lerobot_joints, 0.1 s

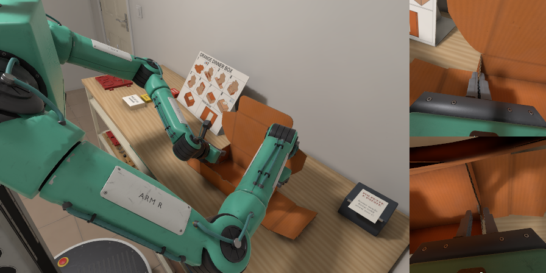R joints 48 27 -51 77 53 -102 19, 640 -222 876, -12 -3 -99, 28 -96 0, 24. L joints 63 12 -106 92 7 -92 114, 620 14 873, 81 24 -53, 28 -96 0, 2. Torso joints 734. Base. Camera 209 -625 1474, 38 73 -57, 90 -43 5
{"right_j1.pos": 48.2, "right_j2.pos": 26.6, "right_j3.pos": -50.6, "right_j4.pos": 76.8, "right_j5.pos": 52.7, "right_j6.pos": -102.2, "right_j7.pos": 19.0, "right_grip.pos": 22, "left_j1.pos": 63.4, "left_j2.pos": 11.7, "left_j3.pos": -105.7, "left_j4.pos": 91.8, "left_j5.pos": 6.7, "left_j6.pos": -92.1, "left_j7.pos": 113.5, "left_grip.pos": 2, "t1.pos": 734.0, "forward.pos": 0.0, "left.pos": 0.0, "turn_left.pos": 0.0}

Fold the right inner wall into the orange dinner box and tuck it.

{"right_j1.pos": 51.1, "right_j2.pos": 27.5, "right_j3.pos": -50.3, "right_j4.pos": 78.5, "right_j5.pos": 55.1, "right_j6.pos": -105.6, "right_j7.pos": 19.9, "right_grip.pos": 22, "left_j1.pos": 62.6, "left_j2.pos": 10.7, "left_j3.pos": -107.4, "left_j4.pos": 90.5, "left_j5.pos": 4.1, "left_j6.pos": -93.2, "left_j7.pos": 114.9, "left_grip.pos": 3, "t1.pos": 731.6, "forward.pos": 0.2, "left.pos": 0.0, "turn_left.pos": 0.0}
